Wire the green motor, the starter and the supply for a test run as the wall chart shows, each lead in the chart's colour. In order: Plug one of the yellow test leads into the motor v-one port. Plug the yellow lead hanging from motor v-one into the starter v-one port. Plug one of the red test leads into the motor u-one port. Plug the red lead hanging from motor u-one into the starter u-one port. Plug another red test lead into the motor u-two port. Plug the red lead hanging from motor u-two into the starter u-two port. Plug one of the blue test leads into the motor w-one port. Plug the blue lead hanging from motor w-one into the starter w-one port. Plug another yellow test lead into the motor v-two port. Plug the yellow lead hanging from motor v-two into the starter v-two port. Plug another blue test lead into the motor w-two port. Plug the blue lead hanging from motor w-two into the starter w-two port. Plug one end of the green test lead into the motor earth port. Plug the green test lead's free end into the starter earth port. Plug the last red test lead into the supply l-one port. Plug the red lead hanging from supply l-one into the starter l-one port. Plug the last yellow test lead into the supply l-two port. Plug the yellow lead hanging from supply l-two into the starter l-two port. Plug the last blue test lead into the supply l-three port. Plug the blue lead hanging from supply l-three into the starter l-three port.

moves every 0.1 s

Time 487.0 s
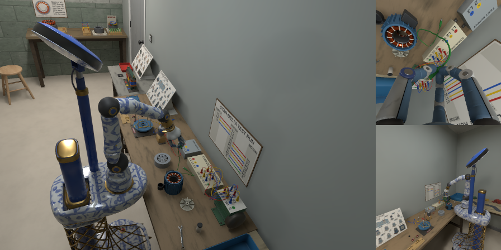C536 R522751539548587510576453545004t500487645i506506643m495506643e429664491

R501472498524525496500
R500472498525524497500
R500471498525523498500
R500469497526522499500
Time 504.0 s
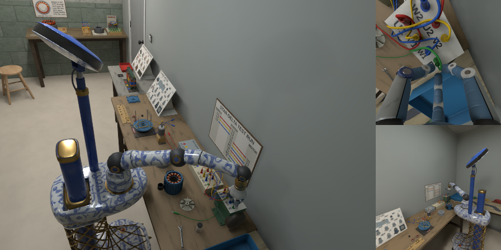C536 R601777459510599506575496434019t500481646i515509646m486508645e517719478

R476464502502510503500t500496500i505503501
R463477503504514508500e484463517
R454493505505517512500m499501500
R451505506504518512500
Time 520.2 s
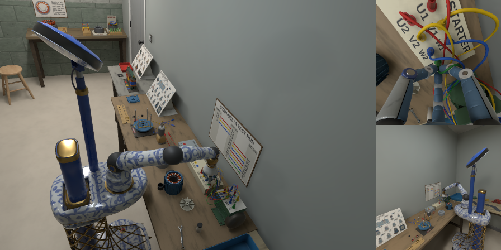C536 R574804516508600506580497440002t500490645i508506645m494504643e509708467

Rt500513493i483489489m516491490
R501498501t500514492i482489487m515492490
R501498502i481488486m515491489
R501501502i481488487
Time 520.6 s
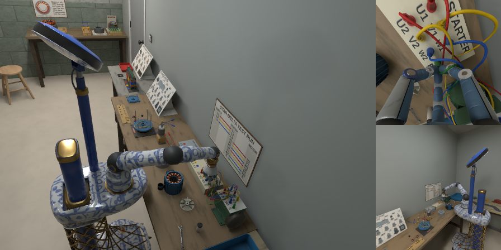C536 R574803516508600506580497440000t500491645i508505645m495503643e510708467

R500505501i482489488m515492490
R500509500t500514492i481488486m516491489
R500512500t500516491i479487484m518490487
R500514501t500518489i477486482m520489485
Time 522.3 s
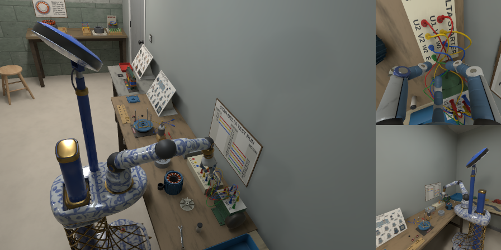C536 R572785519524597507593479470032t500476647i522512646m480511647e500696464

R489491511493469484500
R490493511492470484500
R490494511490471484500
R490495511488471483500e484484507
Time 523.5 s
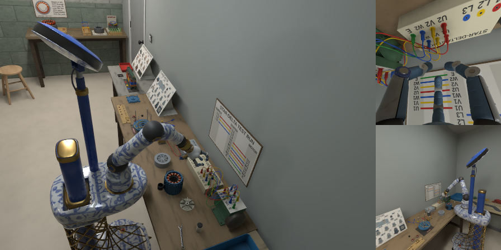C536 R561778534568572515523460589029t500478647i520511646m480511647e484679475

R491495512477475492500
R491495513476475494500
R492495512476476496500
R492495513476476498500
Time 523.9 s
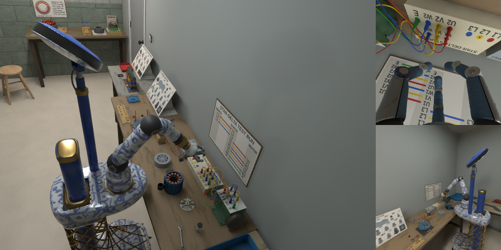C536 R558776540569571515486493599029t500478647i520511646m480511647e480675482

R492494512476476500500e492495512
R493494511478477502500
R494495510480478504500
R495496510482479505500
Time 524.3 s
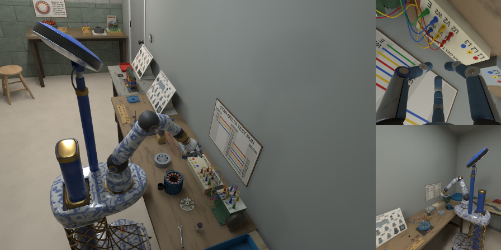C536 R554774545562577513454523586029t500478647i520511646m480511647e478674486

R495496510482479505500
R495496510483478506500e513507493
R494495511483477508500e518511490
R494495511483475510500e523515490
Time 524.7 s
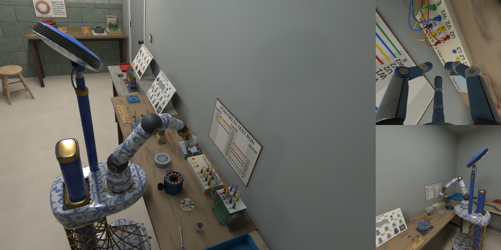C536 R552772548553584511431535564029t500478647i520511646m480511647e482676483

R495494512483472511500
R495494512484471512500
R494495512485470513500
R494495512487469514500
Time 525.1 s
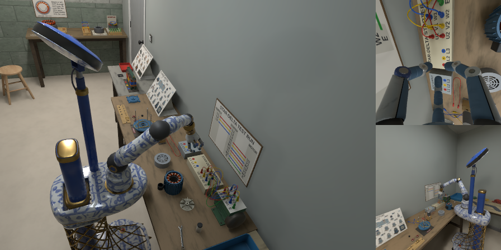C536 R548770554531595506406529517029t500478647i520511646m480511647e493684482

R494495512489469514500
R494495513490469514500
R494495513492470514500e524527514
R496496510495475512500
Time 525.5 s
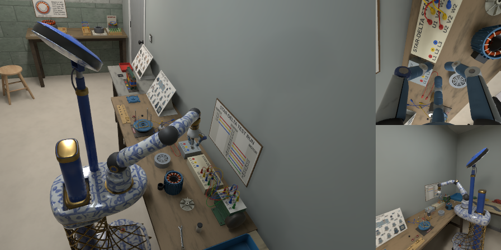C536 R545768559508600502405508470029t500478647i520511646m480511647e503695486

R497498506497481509500
R498499503498490504500
R499499502499497501500
hold
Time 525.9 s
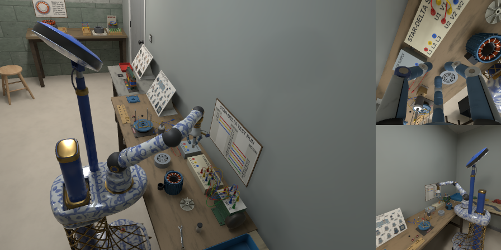C536 R544768561500600499411499454029t500478647i520511646m480511647e507699489

hold
hold
B500503500
B500509500
B500516500
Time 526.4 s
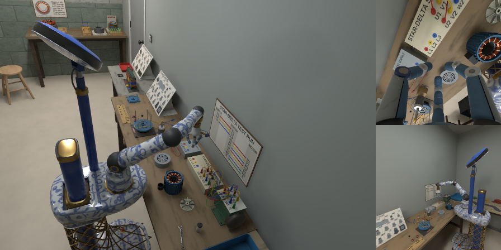C536 R543767562500600499411499454029t500478647i520511646m480511647e506699490

B499522501
R500500500 B499528501
B499534501
B499539500
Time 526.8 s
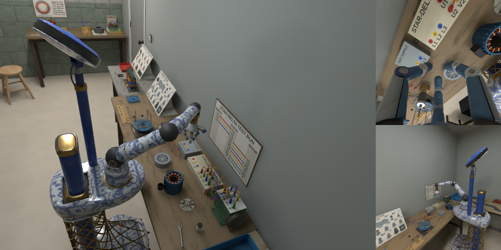C536 R538767573500600499411499454029t500478647i520511646m480511647e501699501

B499543501
B499548501
B499552501
B499554501
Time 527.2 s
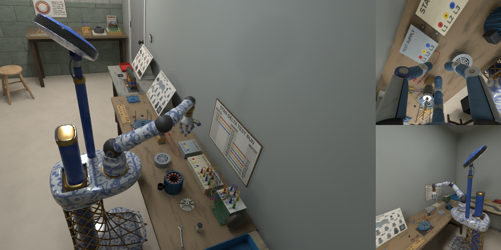C536 R531768588500600499411499454029t500478647i520511646m480511647e493699519

B498556501
B498557501
B499557501
B499557501
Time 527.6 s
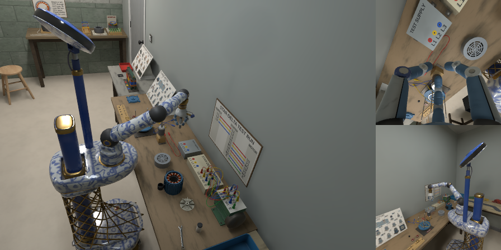C536 R520767613500600499412500453029t500478647i520511646m480511647e483699541

B498555501
B498553501
B499550501
B499546501
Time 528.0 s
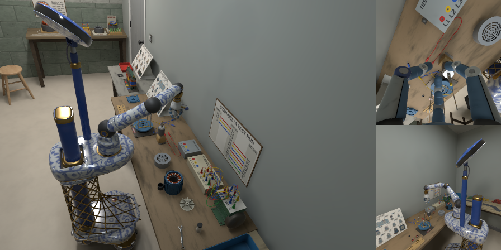C536 R510768634500600499412499453029t500478647i520511646m480511647e473699561

B499542501
B499538501
B499532501
B499526501
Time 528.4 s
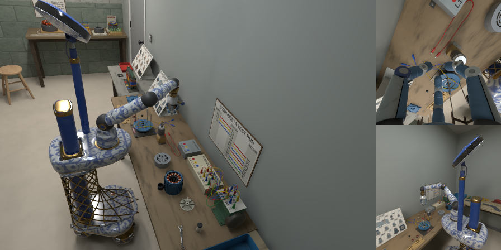C536 R504768647500600499412499453029t500478647i520511646m480511647e467699576

B500520500
B500513500
B500507500
hold
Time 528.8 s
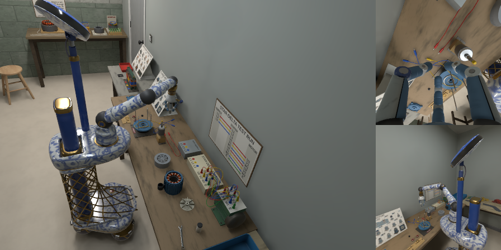C536 R500768654500600499412499453029t500478647i520511646m480511647e464699582

hold
R500487500501501499500
R500474500502502498500
R500471499503502497500
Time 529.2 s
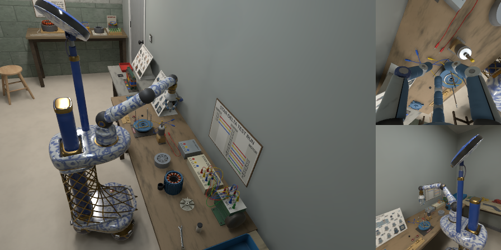C536 R500762654501600501411501454029t500478647i520511646m480511647e462697581

R501482499503502497500
R501510500
R500537500500500500500
R501552501499499502500
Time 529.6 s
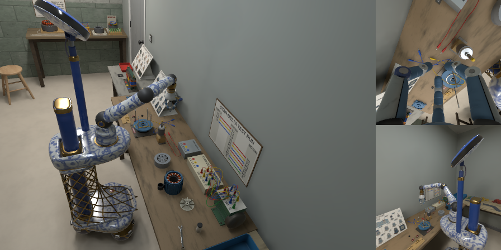C536 R501762654504600503410505456029t500478647i520511646m480511647e462696580

R501554500499499502500e516523502
R500553500499499502500e516524502
R500553499e515523503
R500552500499499501500e513523505
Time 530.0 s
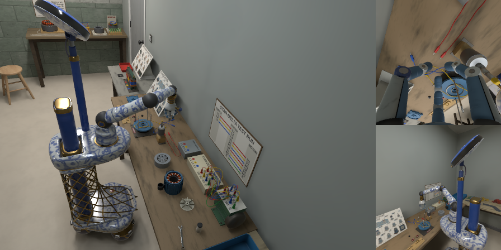C536 R501788654501600501411501455029t500478647i520511646m480511647e469706581

R500551500e512524506
R500542500
R500530500500499500500
R500515500
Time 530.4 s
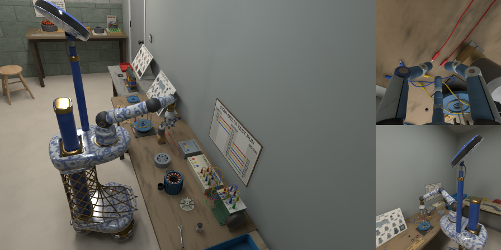C536 R501806654500600500411500453029t500478647i520511646m480511647e473715584

R500505500
hold
hold
R501510500501502500500
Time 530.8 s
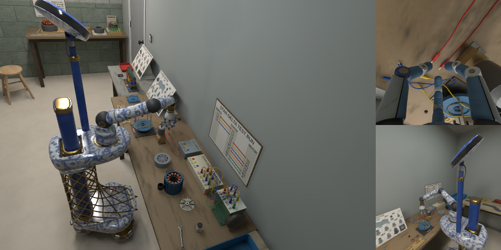C536 R501808654500600500412500453029t500478647i520511646m480511647e473715584

R501521499501504500500
R502526499500504500500
R501526500500503500500
R501526500501502500500
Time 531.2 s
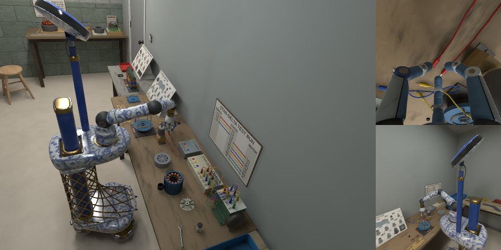C536 R502818654500600500409500458029t500478647i520511646m480511647e475720585

R501524500e505515501
R500520499e504513501
R500515500e503510502
R500511500
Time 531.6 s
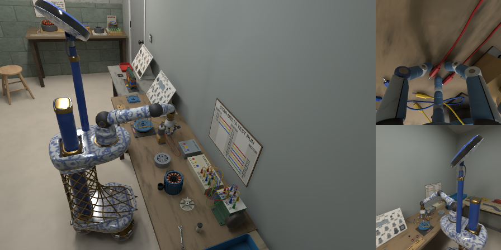C536 R502826654500600501409500458029t500478647i520511646m480511647e476725586

R500509500
R500510500t500499500
hold
Ri500500501
hold
Rt500506498i493496498m507496497
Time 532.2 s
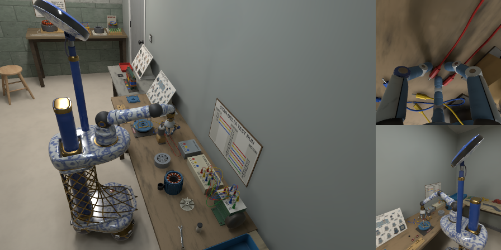C536 R502827654500600501409501459029t500478646i520511646m480511646e476726586

R501510500t500515494i482489491m519489491
R502510501t500524487i471483481m529483481
R501507501t500522488i474485481m526485481
Rt500515493i485490490m514489490
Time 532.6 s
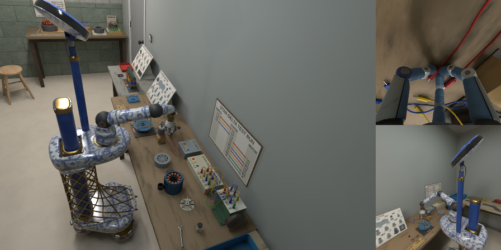C536 R503828654501600501409501459005t500486642i507506640m495507640e477726587

Rt500514494i487491491m511490491
Ri488491492m510490492
Rt500512495i489492493m509491493
Rt500510496i491493495m507492495
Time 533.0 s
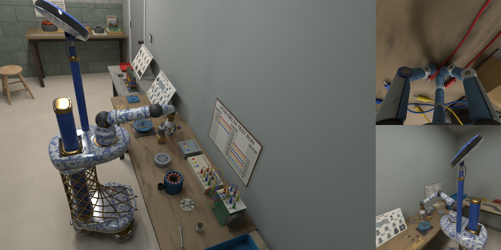C536 R503828654501600501409501459005t500487642i508506641m495507640e477726587

R498504499t500512495i489491493m509491493
R498499499499500501500t500519490i481487485m517486486
R498493499t500521488i479486483m519485484
R499486500t500522487i479486483m520485483
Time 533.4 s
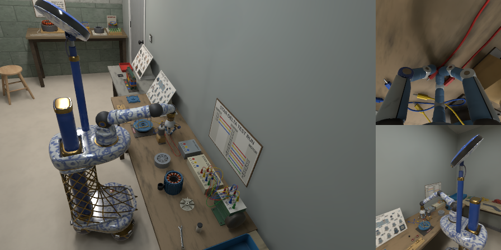C536 R503826654500600500409500459004t500487644i507506641m495507641e476725586

R500481500t500517491i484489489m514488489
R500478500t500515493i487491492m511489491
R500477500m512489491
R500484499t500516492i486490490
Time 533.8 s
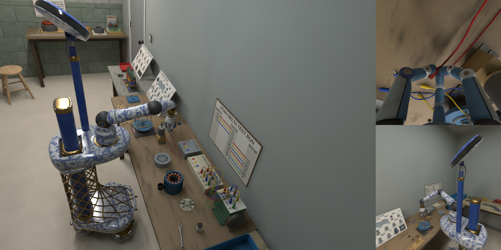C536 R503817654500600501409500459005t500486645i507506642m495507642e475720585

Rm513489490
Rt500517491i485489490
hold
R500498500
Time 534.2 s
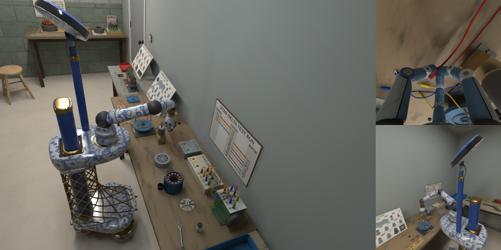C536 R503816654500600500409500459004t500487645i507506642m495507642e475719585

R500487500500503500500
R501476499500508499500t500516491i486490490m513489490e495487496
R501469498501518498500e493481494
R502469497502529498500t500516492m512489491
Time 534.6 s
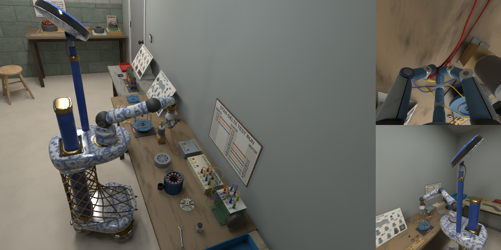C536 R503806653502600501403502476004t500487645i507506642m495507642e473714583

R503471496503534498500t500517491i485489489m514488489
R503475496503535497500t500519489i483488487m516487487
R503477496503535498500t500522487i480486484m519485484
R503478496504535498500i479485483m520484483
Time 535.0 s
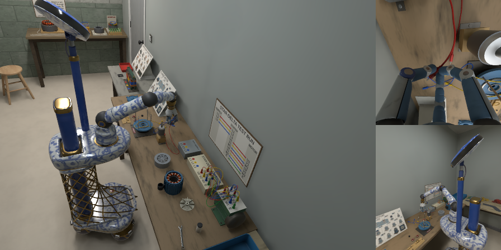C536 R505795652507600504404506527004t500487645i506506642m495507642e467703582

R504478496505535498500e487481496
R503479496505535498500t500523486e487482496
R503479496506534499500
R503478496506534499500m520484482
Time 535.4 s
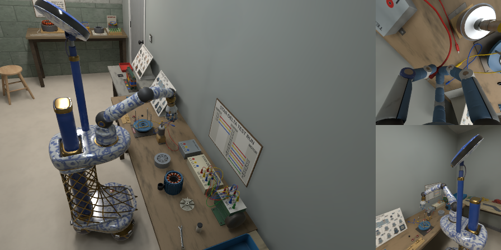C536 R506786651513599507429504571004t500487645i507506643m495507643e461695580

R503479495506534499500
R502479495507534499500
R502478495508534498500
R502477494508534498500
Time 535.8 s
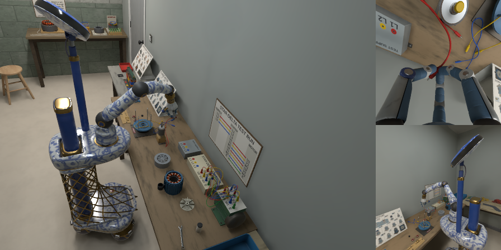C536 R507777649520598509472496596004t500487645i507506643m495507643e453686580

R501478493509534498500
R500478493510534498500e476481498
R499477492511534497500e473481498
R499476492511533497500e470481500
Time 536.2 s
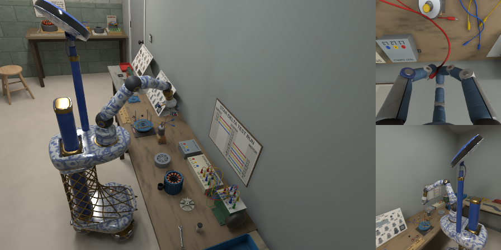C536 R508767645529595512520482596004t500487645i507506643m495507643e442678580

R498476491512532496500e467481501
R497476490513532496500e465481501
R496476489514532496500e463483502
R496476489515531495500e462485503
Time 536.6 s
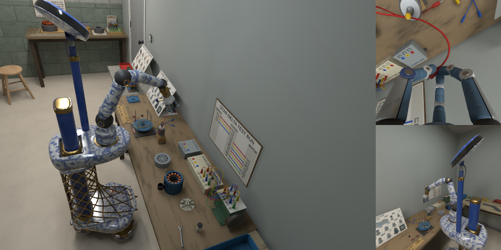C536 R507757641541590514559462571004t500487645i507506643m495507643e428670581

R496476489516531495500
R496475489517530495500
R497475489518529495500
R496476488519529495500
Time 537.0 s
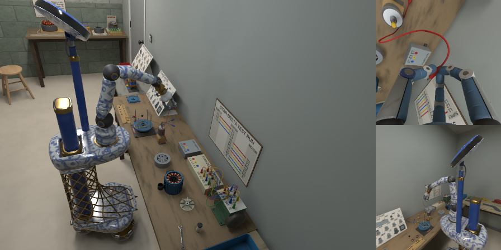C536 R506746637554583516578444529004t500487645i507506643m495507643e411665583

R496476488521528496500
R496475488522527496500
R496474487522526496500
R495473486523526496500
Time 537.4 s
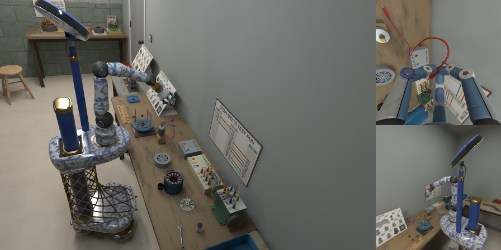C536 R504735632565574517575438478004t500487645i507506643m495507643e395664585

R494470485525525496500
R493466484525524497500
R492460483525522498500
R491455482524519499500
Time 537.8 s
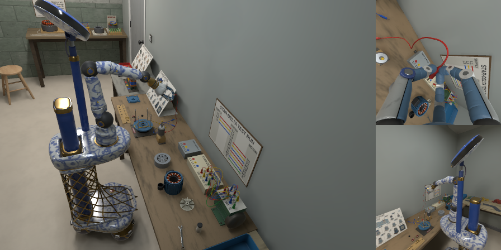C536 R501719625574564519558452434004t500487645i506506643m495507643e379666587

R488451481520514501500
R486450481515510502500
R483450480513508503500e480505490
R480452480511507505500e485504490
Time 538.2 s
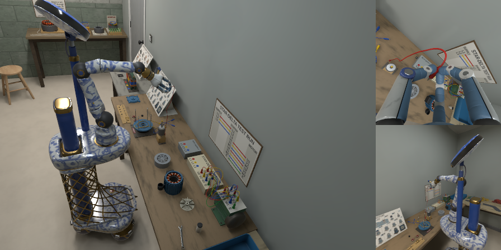C536 R494698617576561523548471417004t500487645i506506643m495507643e368668584

R477456478508507509500
R475462478505507513500
R473471479501506517500
R471480479498505521500
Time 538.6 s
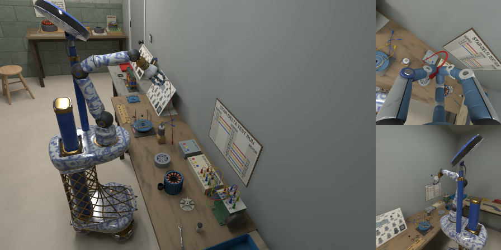C536 R482684608564574521545486412004t500487645i506506643m495507643e366669583

R470487479495504523500
R471491481494504524500
R472493483493504524500
R473494484493504524500
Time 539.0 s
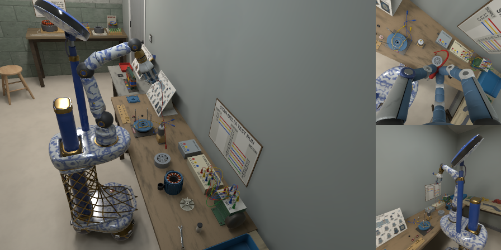C536 R468680600538592512543494410004t500487645i506506643m495507643e374666583

R475496486494503520500
R477499487495502515500
R479511489496501508500
R482522491
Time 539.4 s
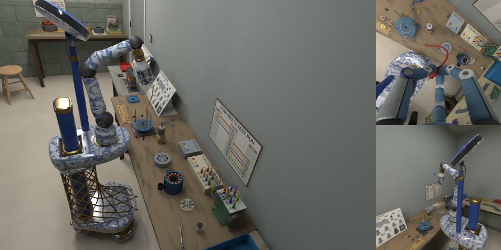C536 R458683595523597506541496409004t500487645i507506643m496507643e377666583

R486520493499500502500
R490512494
R494508496
R496508498t500518490i484489488m514488488
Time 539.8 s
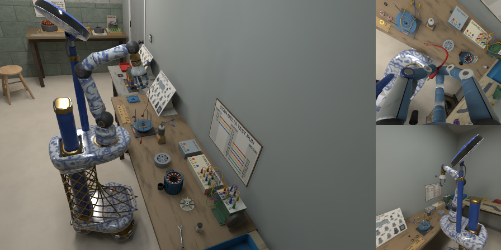C536 R454688593522597506541496409004t500487645i507506643m496507643e370667584

R498508499t500516491i486490490m512489490
R500508499e496501496
R500509500
R500509500
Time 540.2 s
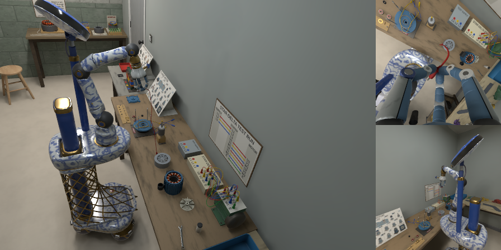C536 R454692593521598506542496409004t500487645i507506643m495507643e368668583

R500511500
R501514500
R502520500502500501500
R505527502504500502500
